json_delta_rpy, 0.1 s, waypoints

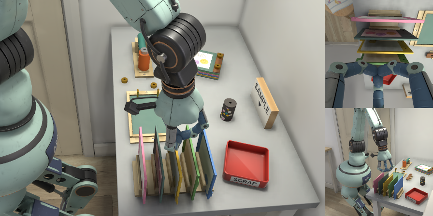R 346 -201 971, 13 0 -99, 49 87 7, 0, tips 0 -11 129, 6 2 129, -6 2 129. Base. Camera 199 -667 1558, 15 68 -72, 99 -14 7

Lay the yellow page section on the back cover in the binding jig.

{"arm": {"position": {"x": 0.0, "y": 0.0, "z": -10.0}, "rotation": {"roll": -0.1, "pitch": 0.0, "yaw": 0.6}, "grip": 0.06, "thumb": {"thumb_x": 0.0, "thumb_y": -1.6, "thumb_z": 2.8}, "index": {"index_x": 4.2, "index_y": 4.0, "index_z": 3.4}, "middle": {"middle_x": -5.1, "middle_y": 4.0, "middle_z": 3.7}}, "base": {"forward": -0.5, "left": -0.3, "turn_left": 0.0}}
